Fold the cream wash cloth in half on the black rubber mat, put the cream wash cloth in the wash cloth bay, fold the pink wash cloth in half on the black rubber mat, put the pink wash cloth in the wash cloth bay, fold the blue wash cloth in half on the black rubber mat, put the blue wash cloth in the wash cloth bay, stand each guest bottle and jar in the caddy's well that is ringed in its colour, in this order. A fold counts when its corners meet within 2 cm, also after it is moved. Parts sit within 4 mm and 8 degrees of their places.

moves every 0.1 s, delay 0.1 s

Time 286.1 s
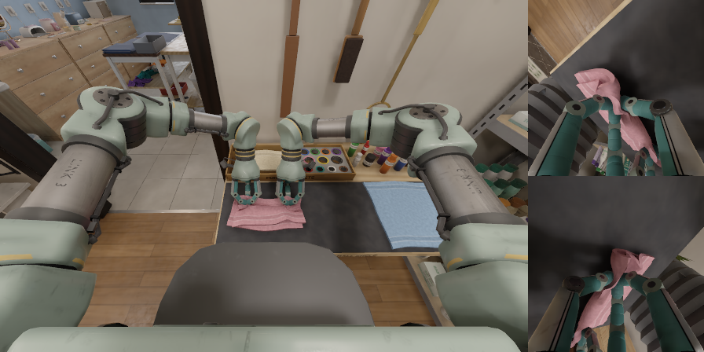C548 R522624334500590456500456410002t500488645i506505644m495506644e579549324 L487624334501590456500544590003t500511643i507494643m495494642e431543326 E500549

R500499504498500500500 L499500504
R500500505 L499500505498500500500
R500500506498500500500 L499500505498500500500
R501500505498500500500 L499499505498500500500
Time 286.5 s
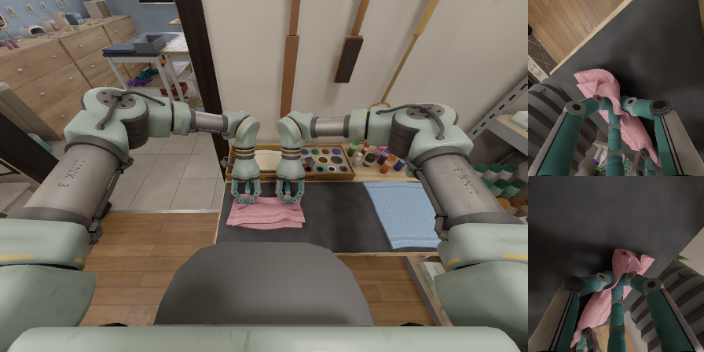C548 R522624335500589454500454411002t500488645i506505644m495506644e577549324 L487624335501589455500545589003t500511643i507494643m495494642e433543326 E500549

hold
hold
hold
hold
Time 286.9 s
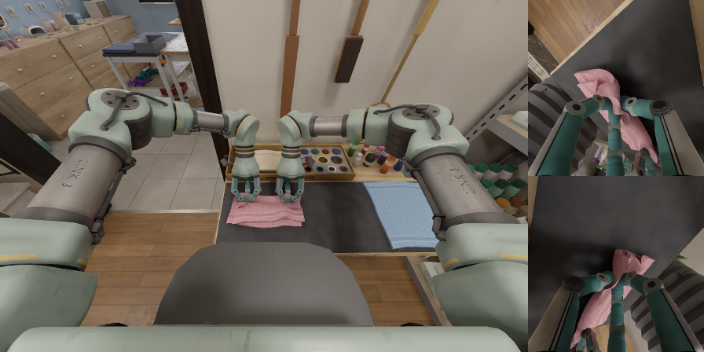C548 R522624336500588453500453412002t500488645i506505644m495506644e577549324 L487624336501589453500547589003t500511643i507494643m495494642e434544326 E500549

Rt500523485i474484477m524483478 Lt500482489i478515482m520514483
Rt500509493i489492490m509492491 L500499499t500494496i491507493m507507494
Rt500492500i509504500m490503501 Lt500509502i509497502m489497503
Rt500486501i517508502m483507503 Lt500514504i515493504m483493505
Rt500486502i519510503m480509504 Lt500514503i517491504m481491505
Li512494503m487493503
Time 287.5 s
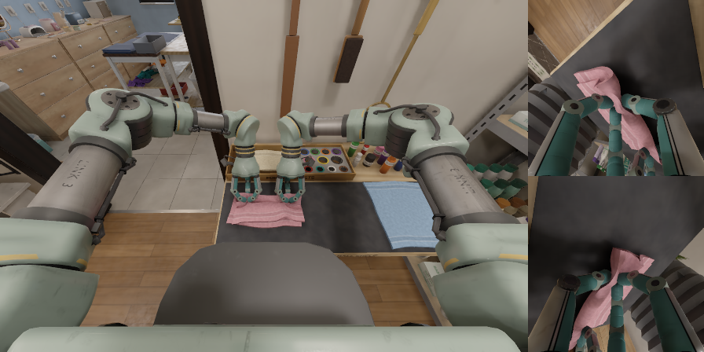C548 R522624336500588453500453412021t500478646i515509645m485509645e577549325 L487624336501589454500546589022t500522646i516491645m485491645e434544326 E500549

Rt500497500i505503501m495503501 Lt500503500i504498501m495497501
Rt500501500 Lt500499500m500499500
Ri499499500m502499500 Lm501501500
hold
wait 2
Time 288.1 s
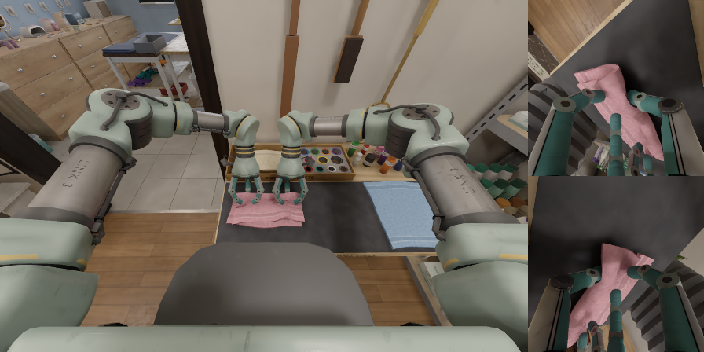C548 R522624336500588453500453412036t500474647i523513646m477513647e577549325 L487624336501589453500547589036t500526647i523487647m477487647e434544326 E500549

R500498503 L500498502
R500497506501500500500 L500497506501500500500
R500496510503500500500 L500496510502500500500
R500495510504500500500 L499495511504500500500
R500493509505500500500 L499493509505500500500
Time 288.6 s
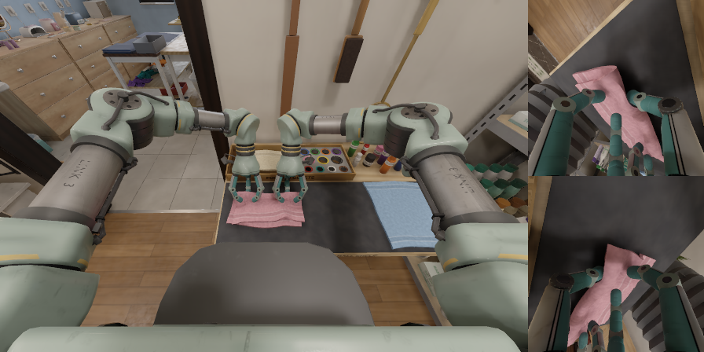C548 R522624339500589455500455411036t500474647i523513646m477513647e576549325 L487623339501589455500545589036t500526647i523487647m477487647e435543326 E500549

R500491507506500500500 L499492507507500500500
R500489505508500500500 L499490505508500500500
R500488504509500500500 L499488503509500500500
R500487502510500500500 L499487501509500500500
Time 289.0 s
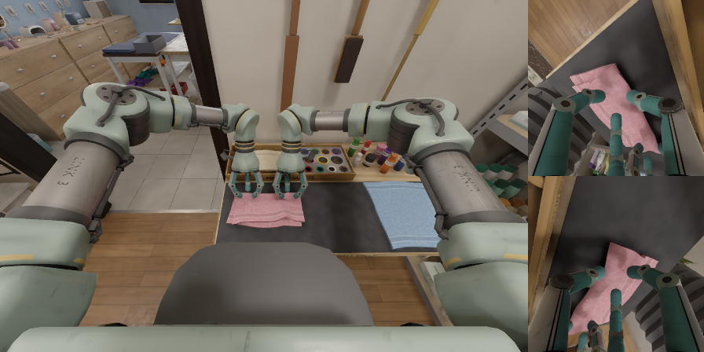C548 R522621341500592462500462408036t500474647i523513646m478513647e577546324 L487621342501592462500538592036t500526647i523487647m477487647e433540325 E500549

R500487500510500500500 L500486500510500500500
R500486498510500500500 L499487499510500500500
R501486496510500500500 L499487497510500500500
R501487494509500500500 L499487494510500500500
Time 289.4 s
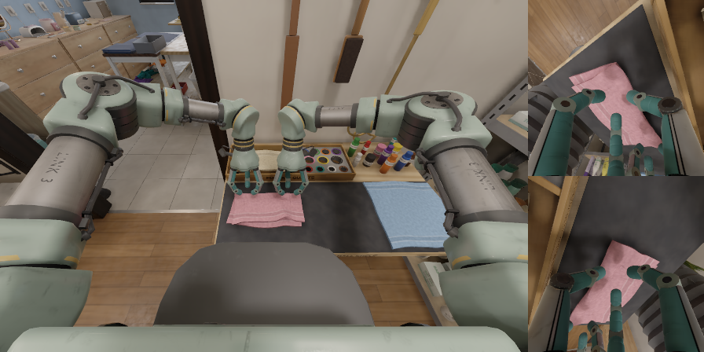C548 R522618342500596472500472404036t500474647i523513646m478513647e581542323 L487617342500596472500528596036t500526647i523487647m477487647e430535324 E500549

R501487492509500500500 L499487492509500500500
R501488490509500500500 L499487490509500500500
R501488489508500500500 L499488489508500500500
R501489489508500500500 L499489488508500500500
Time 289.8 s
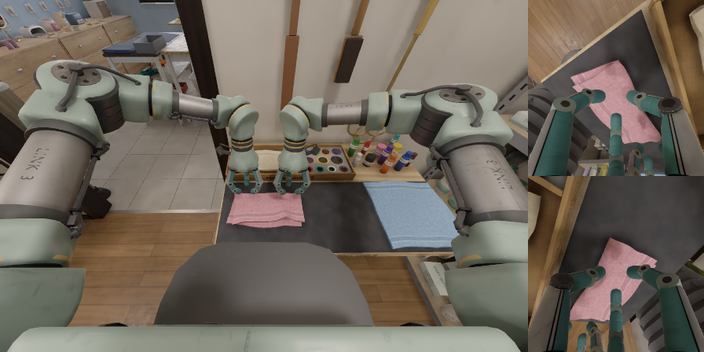C548 R523614340500598481500481402036t500474647i523513646m478513647e584539322 L486614340500598482500518598036t500526647i523487647m477487647e426531323 E500549

R501490489507500500500 L499490488507500500500e495488496
R501492489506500500500 L499491489506500500500e496488496
R501493491504500500500 L499493490504500500500
R501494493503500500500 L499495493
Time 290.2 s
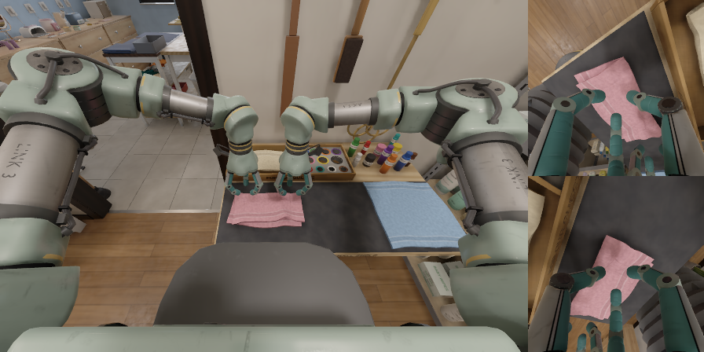C548 R523612337500599488500488401036t500474647i523513646m478513647e587537320 L486611337500599489500511599036t500526647i523487647m477487647e424527321 E500549

R500496496
L499498498501500500500
hold
hold
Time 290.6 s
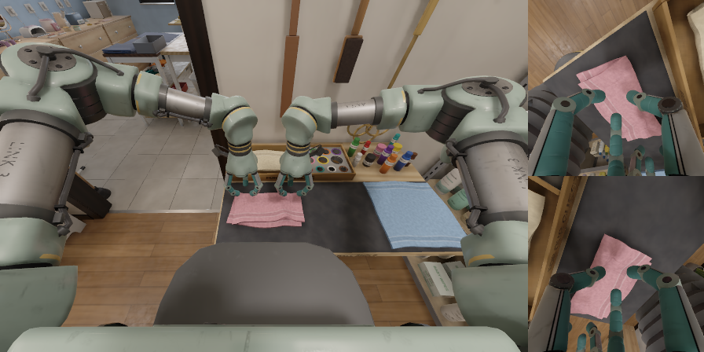C548 R523611337500599490500490401036t500474647i523513646m478513647e588536320 L486611336500599490500510599036t500526647i523487647m477487647e424526321 E500549

hold
R500499496500503500500 L500499496501497501500
R501499493501505499500t500499500m499500500 L500499493501495501500
R501499489502508499500 L499499489502491501500
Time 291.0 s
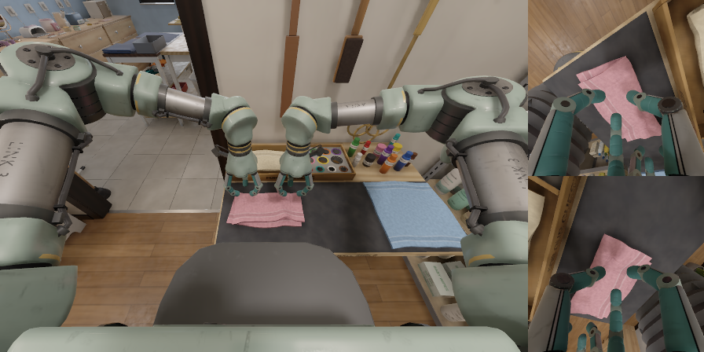C548 R523611336500599490498490401036t500474647i523513646m477513647e588536320 L486611336500600491498509600036t500526647i523487647m477487647e424526321 E500549

R501499486503509499500i501501500 L499499486503490501500
R501499485504511498500 L498499484504488502500
R501500483504512498500t500499500m499501500e502499499 L499500482504487502500
R501500482504513498500e502498499 L498501481504485503500
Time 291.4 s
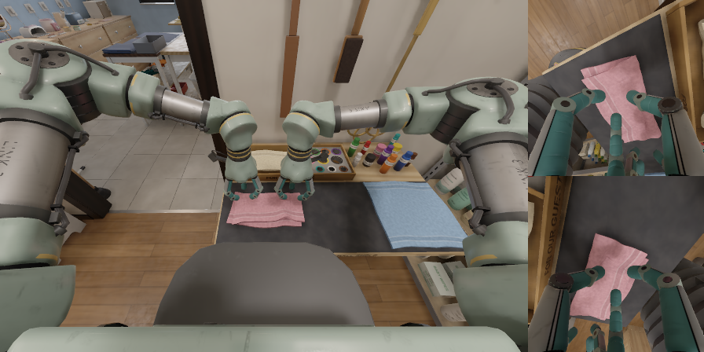C548 R524611332501600493487494401038t500473647i524514647m477513647e589536319 L485611332499600494486506599036t500526647i523487647m477487647e423525320 E500549

R502501482504514498500t500499500 L498502481504485502500
R502502481504514498500 L498503481504484503500
R502502481504514498500t500499500i501500500m499501500 L499503480504484502500
R501503481504514498500 L499504480504485503500
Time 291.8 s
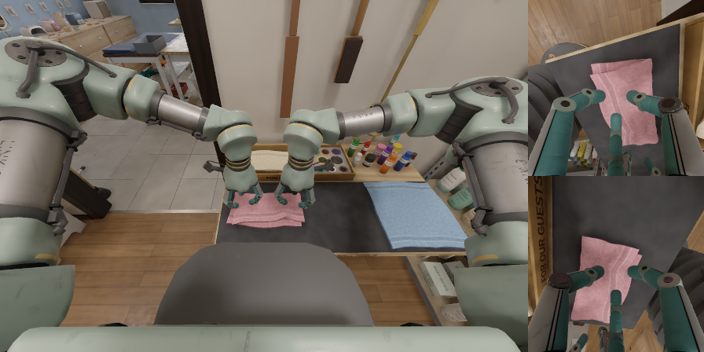C548 R524612326503600498472498404040t500472647i524514647m476514647e590536319 L485612326497600498469501595036t500526647i523487647m477487647e423524320 E500549

R501503482504513498500 L499505481504485502500
R501504483504513498500 L498506482504486502500
R501505484503512499500t500499500i501501500 L498508483504487502500
R501506485503511499500 L498508484504488502500
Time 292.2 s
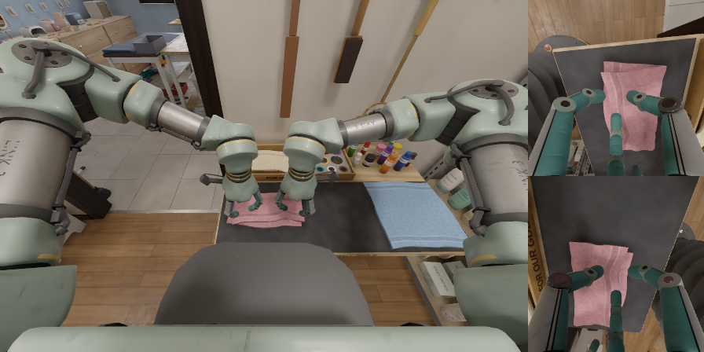C548 R525614321504600501459503409041t500471647i525514647m475515647e590537320 L484614321495600502454496589036t500526647i523487647m477487647e424525321 E500549

R501506486503510499500 L499509485503489502500
R501507487503509498500 L500510487503490502500
R500508489502508498500m499500500 L499510488502491501500
R500508490502507499500 L499511491502493501500
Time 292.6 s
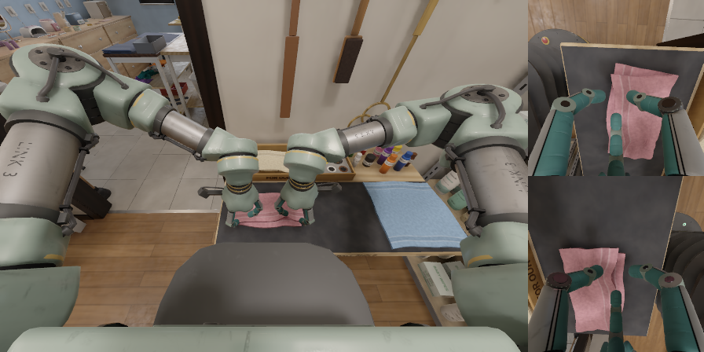C548 R525616318506600504450507414043t500471647i526515647m475515647e589540320 L484618317492600505445492583036t500526647i523487647m477487647e427527322 E500549

R500508492502506499500 L499511492502494501500
R500508493 L499512493502495501500
R501509494501503499500 L500511494
R501509495 L500511496501497500500
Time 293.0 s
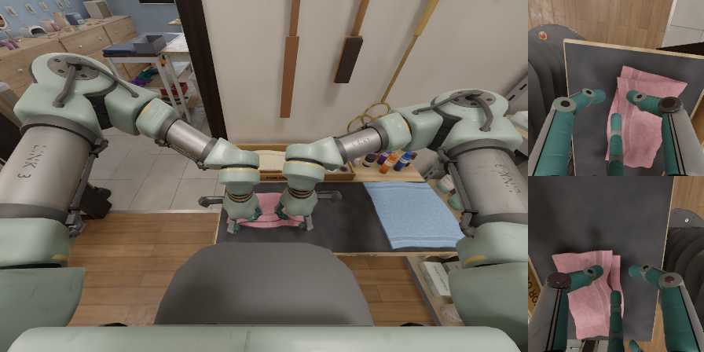C548 R525619316507600505445508417043t500471647i526515647m474515647e588542321 L484622315491599506440490579036t500526647i523487647m477487647e428530323 E500549

R500508496500502500500 L500511497
R500507497 L500511498
R500507498501501500500 L500511499
R500508499 L500511499
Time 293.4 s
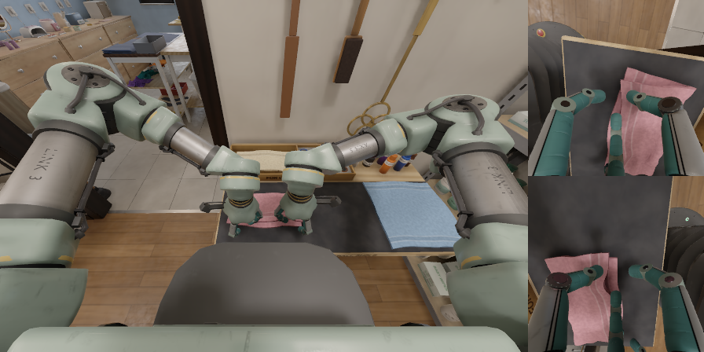C548 R525622315507600505444508418043t500471647i526515647m474515647e587544321 L484625314491599506439490578036t500526647i523487647m477487647e429534324 E500549

R500508499 L499511499
L499508499
Lt500502500i501499500m499499500
hold
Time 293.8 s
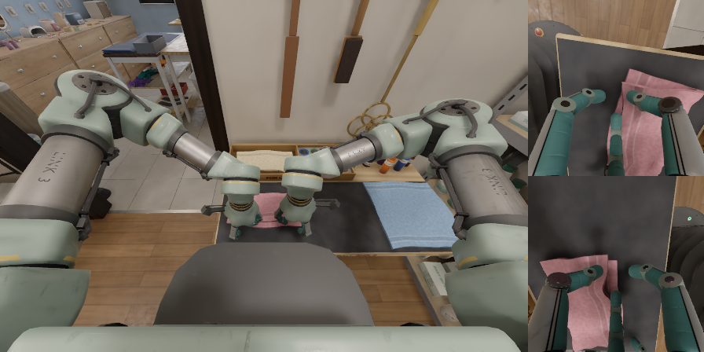C548 R525624315508600506443509418043t500471647i526515647m474515647e587546321 L484628314491599506439490578036t500526646i523487647m477487646e429536325 E500549

L497501498499499500500t500505500i503498500m496497500e497499500
L496501498t500505500m496497500
L495501499499499499500t500507501i504498500m494495501
L495501498499499499500t500507501i503498500m494495501
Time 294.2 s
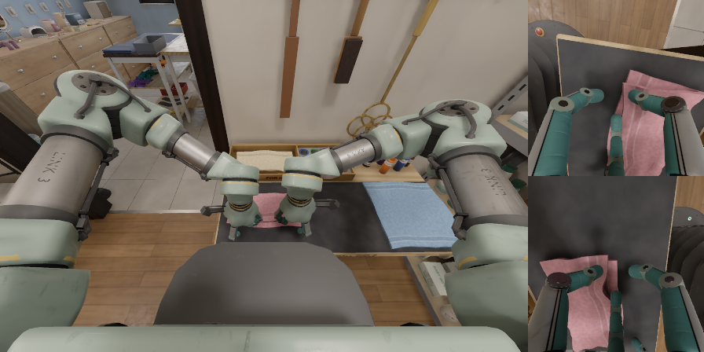C548 R525624315508600506444509418043t500471647i526515647m474515647e587546322 L483629314492600506438490578043t500530646i526485647m475486646e428536325 E500549

L495500498t500508500i504498500m492494501
L496500498t500507500i503498500m492494501
L496500498499499499500t500507500i504498500m491493501
L496500498t500505500m491494501
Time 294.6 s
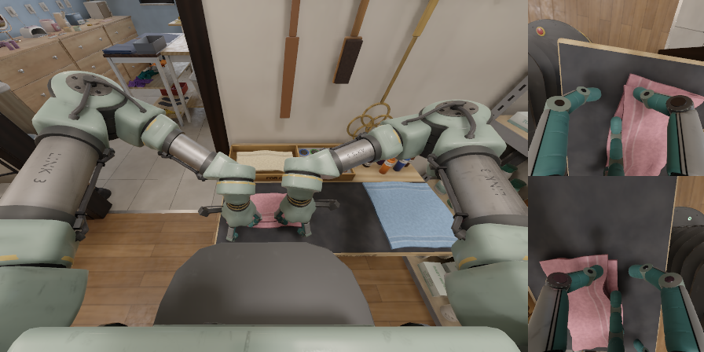C548 R525625315508600506444509418043t500471647i526515647m474515647e587546322 L482629314493600505437492578055t500538646i530483647m470483645e426536324 E500549

R500499499 Lm492494502
L498500498i498501499m496497501
Lt500494499i491505497m506503499
Lt500485497i483510494m516509496
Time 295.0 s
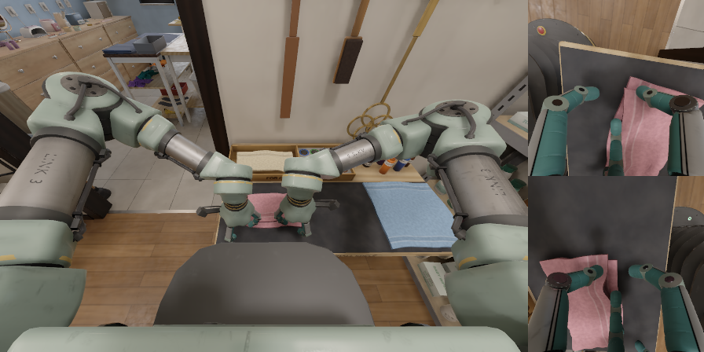C548 R525625315508600506444509418043t500471647i526515647m474515647e587546322 L481629314494600505437493577057t500540646i529484646m468482646e425536324 E500549

Lt500478494i476514490m525514491
Lt500484495i483510493m521512492
Lt500492499i493504499m510505498
Lt500500502i502499504m499499503
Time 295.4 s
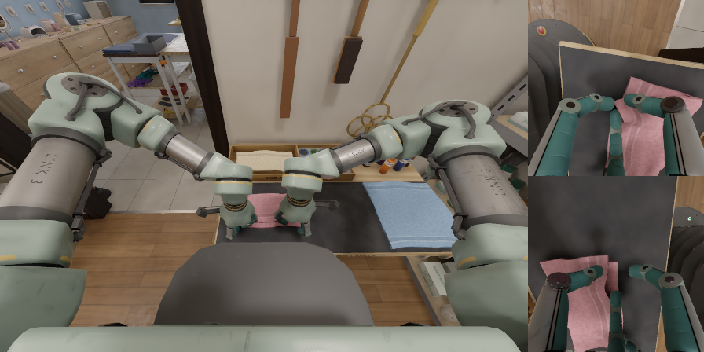C548 R525625315508600506444509418043t500471647i526515647m474515647e587546321 L481629314494600504437493577011t500520641i508495638m490494639e425537324 E500549

Lt500503503i505497505m495497505
Lt500502503i504497504m495497504
Lt500502502i503498503m496498503
hold
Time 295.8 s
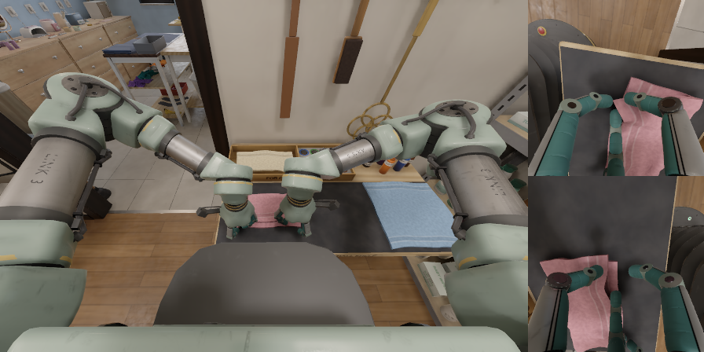C548 R525625315508600506444509418043t500471647i526515647m474515647e587546322 L481629314493600504437493577022t500523645i514492644m485491644e425536324 E500549

Lt500500501i502499502m498499502
L500498499t500501501
L500495497i502499501m498499501
L500491496t500502501i502499501m497498501
L499487496t500507501i508496501m492496501
L499484497t500512501i514492501m487492501
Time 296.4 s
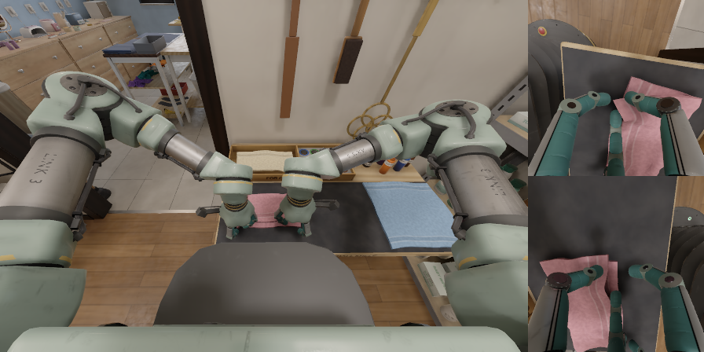C548 R525625315508600506444509418043t500471647i526515647m474515647e587546322 L481628313493600504437493577026t500524646i516491646m482490646e425535324 E500549

L500484498t500513500i516491500m486492501
L500486499i512493500
L500491499
hold
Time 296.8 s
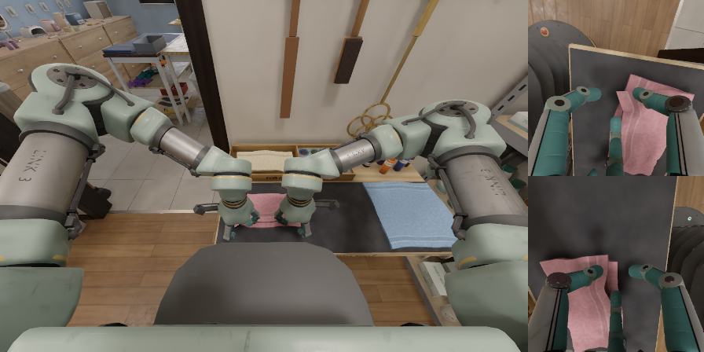C548 R525625315508600506444509418043t500471647i526515647m474515647e587546322 L481623313493600504437493577057t500537647i531482647m469482647e424532323 E500549

hold
hold
R500500499
R500502499
R500504499
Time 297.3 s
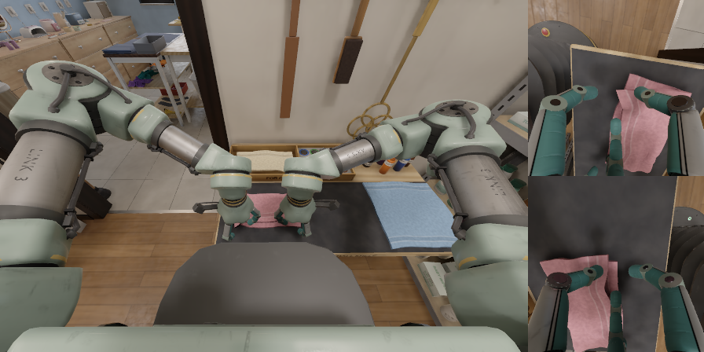C548 R525625315508600506444509418043t500471647i526515647m474515647e587546322 L481623313493600504437493577059t500538646i533481647m468481647e424532323 E500549

R500505500499501499500
R500505500
R500505500
R500506499500500499500
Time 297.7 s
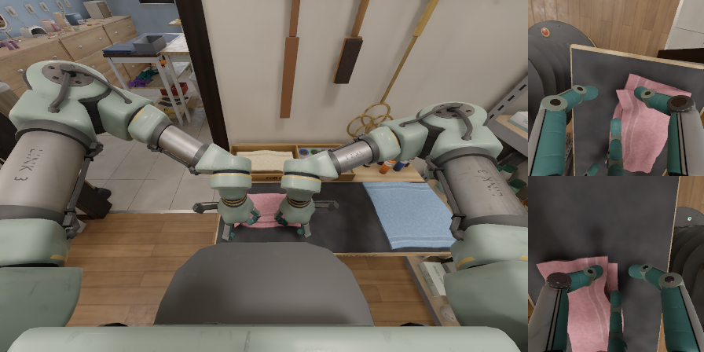C548 R525627315508600505443509418043t500471647i526515647m474515647e587548322 L481623313493600504437493577059t500538646i533481647m468481647e424532323 E500549

R500506499
R500505499
R500504499
R500503499500503499500m500501500
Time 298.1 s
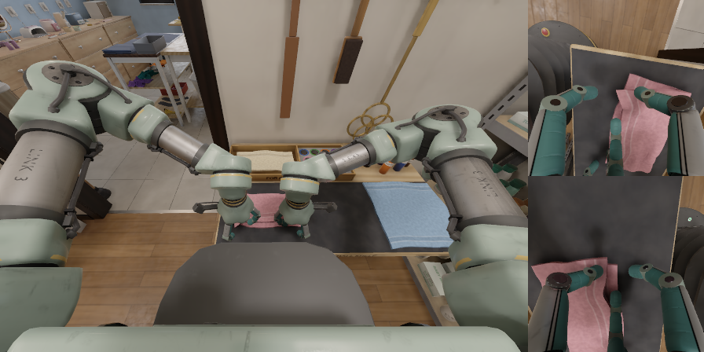C548 R525628315509599505443509418043t500470647i526515647m475514647e586549322 L481623313493600504437493577059t500538646i533481647m468481647e424532323 E500549

R501502498500506499500
R501502497499509499500m499501500
R501502496499511500500
R500502495499513500500t500499500m498501501
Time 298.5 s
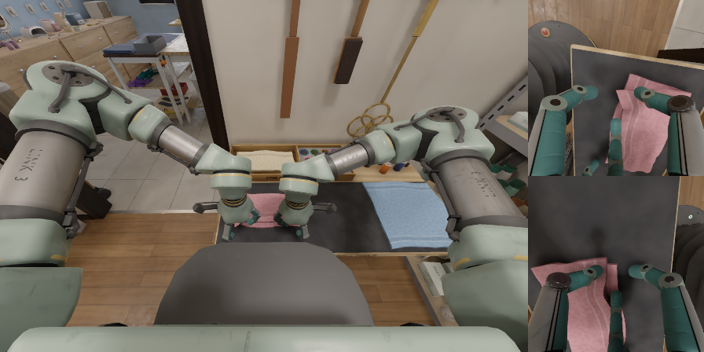C548 R525629315509599505439509422043t500470647i526515647m475515646e586550322 L481623313494600504437493577059t500538646i533481647m468481647e424532323 E500549

R500501495500513499500
R500501495500512499500
R500501496500510499500m497501502
Rt500501499
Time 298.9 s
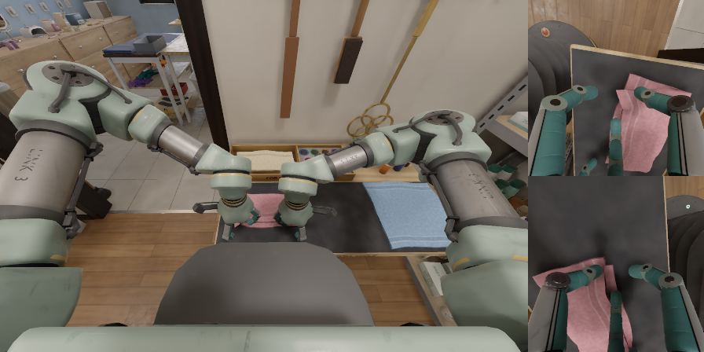C548 R525629314510599504429509430043t500469647i526515647m475514646e586552322 L481623313493600504437493577059t500538646i533481647m468481647e424532323 E500549

Rm497502502
hold
Rt500501500m496502502
hold
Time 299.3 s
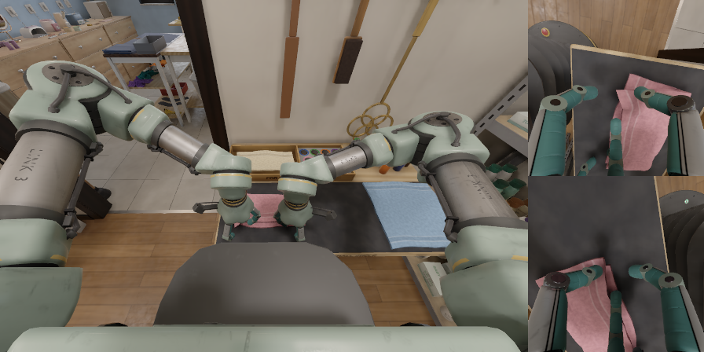C548 R525629314510599503426509433043t500470646i526515647m475514646e586552322 L481623313493600504437493577059t500538646i533481647m468481647e424532323 E500549

hold
R500501498502501496500 L502499499
R500500498504501493500 L503499498499500499500
R499500497506503490500m495502503 L505499497498500498500
R498500496506507490500 L506499496498499498500
R498501495504513493500 L507500496497499498500
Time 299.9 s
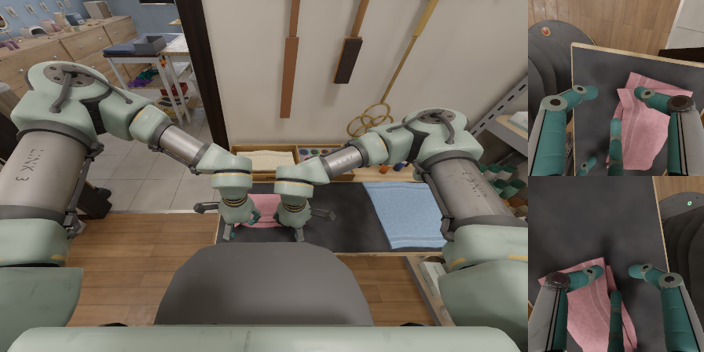C548 R525628314516598507426517435043t500470646i526515647m475515646e579550324 L482623313495600503437494577059t500538646i533481647m468481647e424533323 E500549

R498502495502518496500m495503502 L508500496497499498500
R499502495501521498500 L509501496497499497500
R499502495500522499500e497508501 L509501496497499497500
R498502495499523500500m494504502 L508501496e500505501
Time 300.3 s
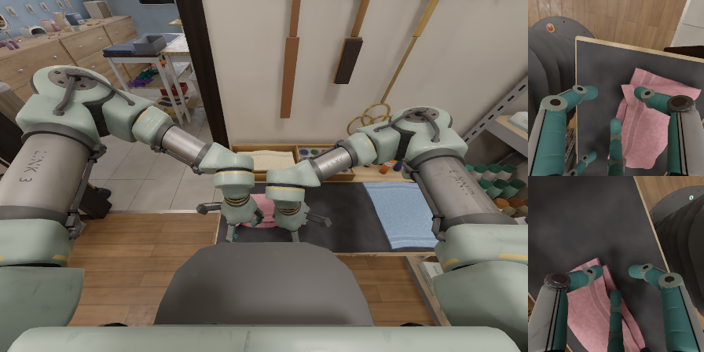C548 R524628312521598507416522450042t500470646i526515647m475514647e577552325 L485623311497600500436498577059t500538646i533481647m468481647e424535324 E500549

R498502495498523503500 L506501496498500498500e500504501
R499502496497523507500 L505501497498500498500e501503501
R500503496497521511500m494505502 L505502497
R500504497497517512500 L504504497
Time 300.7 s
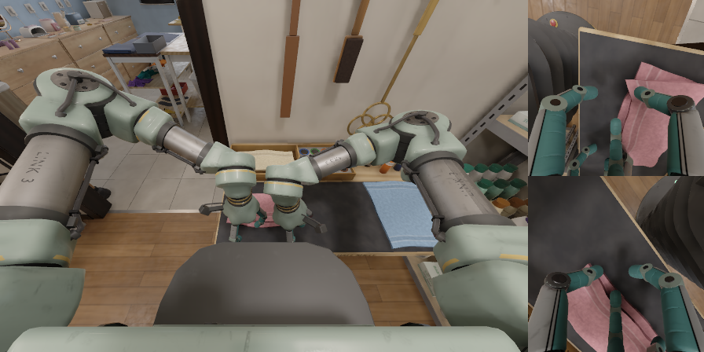C548 R523627311518598500406517471042t500470646i526515647m475514646e581555324 L487623310499600498436502576059t500538646i533481647m468481647e425535324 E500549

R501503497498512512500 L503504498
R500503498498507508500m494505502 L501505498
Rm494506502 L500505499
L499506499
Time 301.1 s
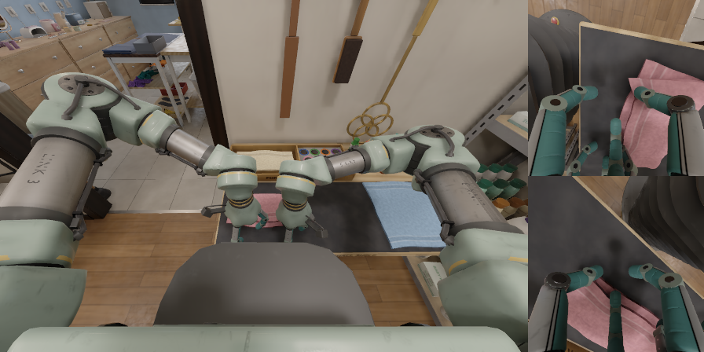C548 R523628310506600497402505483043t500470646i526515647m474514646e588560321 L487625310500600497435502576059t500538646i533481647m468481647e425537324 E500549

L499506500
L499506499
Rm494507503 L500505499
L498503499
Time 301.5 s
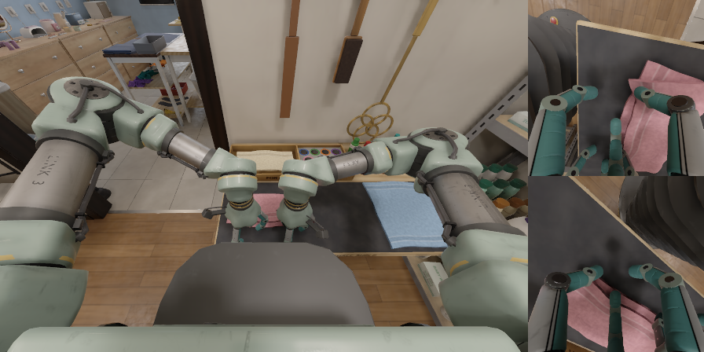C548 R523628310505600496401504484043t500470646i526515647m474513646e588560321 L487627310500600497436502576059t500538646i533481647m468481647e425539324 E500549

L496502500
Rm493508503 L493500501
R500502499 L491500502
L490500502
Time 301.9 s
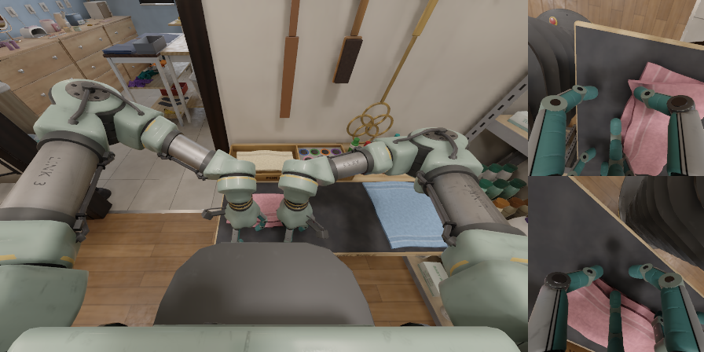C548 R523628310505600496401504484043t500470646i526515647m474514646e588560321 L486628310500600497436502576059t500537646i533481647m468481647e424539324 E500549

Rm494509503 L490500503t500502501
L489500503
L489499503t500503501
Rm493509503 L489499502
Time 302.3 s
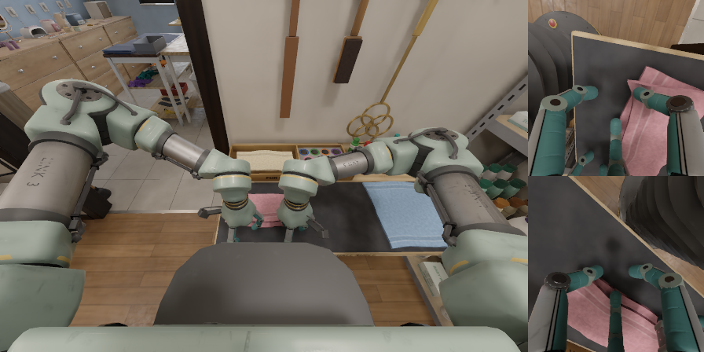C548 R523628311505600497401504484043t500470646i526515647m474514646e589560321 L483628311500600497436502576058t500536646i533481647m468481647e421539323 E500549

L490499502t500504501
L491500502
Rm493509503 L492500501
hold
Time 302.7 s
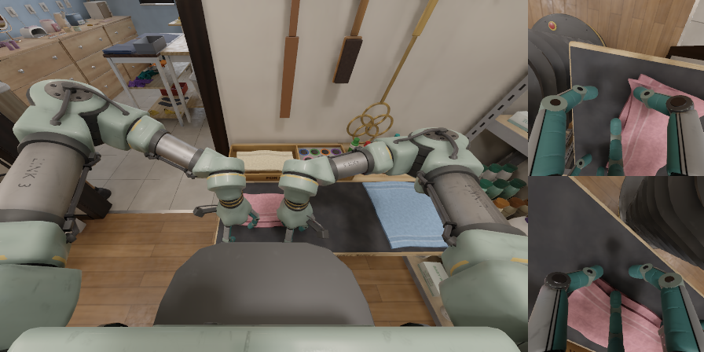C548 R523628311505600497401504484043t500470646i526515647m474514646e589560321 L480628312500600497436502576059t500537647i533481647m468481647e418538322 E500549

R499502499499500500500 Lt500504501
hold
Rm493510503 Lt500504500
hold
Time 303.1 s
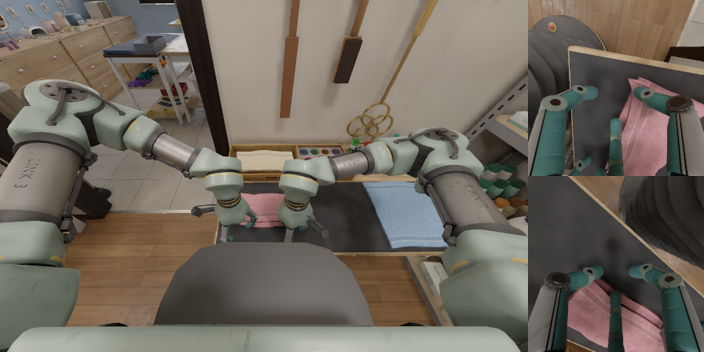C548 R523628311504600496401504484043t500470646i526515647m474514646e589560321 L479628312500600497436502577060t500538646i533481647m468481647e417538322 E500549

Lt500504500
L499499500
R499501498 L499498500
R499499499 L500497500
R499498499 L500495500
R499496499m493510503 L500494500t500502501
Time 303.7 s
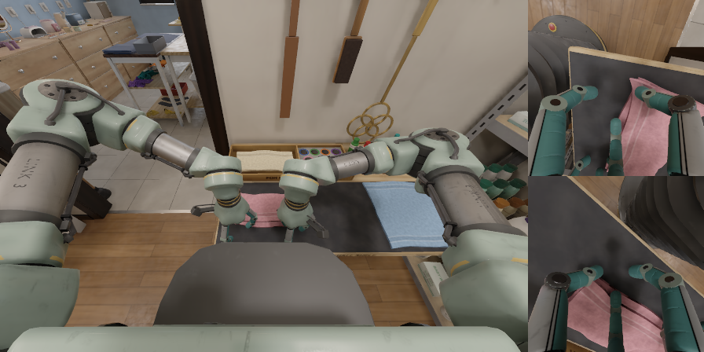C548 R523628310505600496401504484044t500470646i526515647m474515647e589560321 L479627313500600497436502576060t500539646i533481647m468481647e417538322 E500549

R499495499 L499493500
R499493499 L499493499
R499492500m496505501 L500492499t500498500
R500491502t500498500i501501500m497502500 L500491501
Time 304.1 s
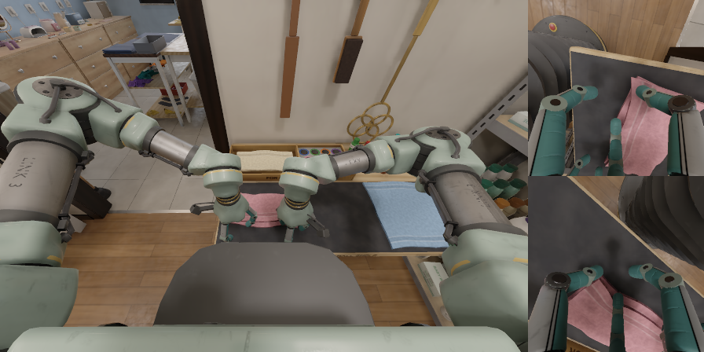C548 R523626310505600496401504484049t500470646i526515647m469523649e589559321 L479625313500600497436502576061t500541647i533481647m468481647e416536321 E500549

R500490505500499500500m501496498 L501489504499498500500
R501488510500497501500t500496501i503502500m502494498 L501488510499497500500
R501487517499495501500t500497500m503494498 L502487517499495500500t500499499
R501486524498493502500t500495500i505503500m499498499 L503487523499493500500
